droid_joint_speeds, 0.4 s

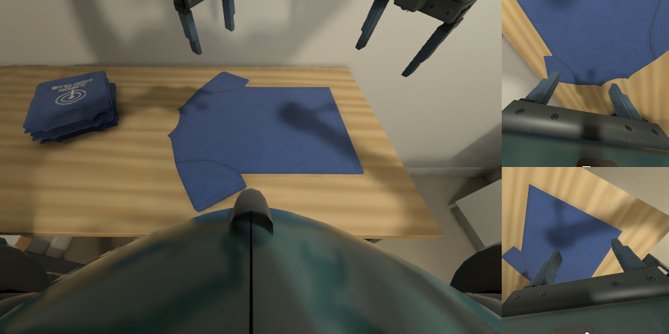R joints 143 44 -126 99 -60 84 -84, 461 -238 224, 14 0 -99, -79 -60 -11, 87. L joints 127 16 -115 72 -61 82 -81, 549 78 222, 21 -1 -98, -75 64 -16, 87. Torso joints 243. Base. Head 0 54. Camera 102 0 381, 58 0 -81, 0 -100 0

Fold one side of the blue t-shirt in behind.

[-0.21, -0.05, 0.06, -0.14, -0.16, -0.13, 0.62, 0.26, -0.06, -0.03, -0.12, -0.06, -0.08, -0.23, 0.57, 0.26, 0.000, 0.000, 0.000, 0.000, 0.00, 0.00]
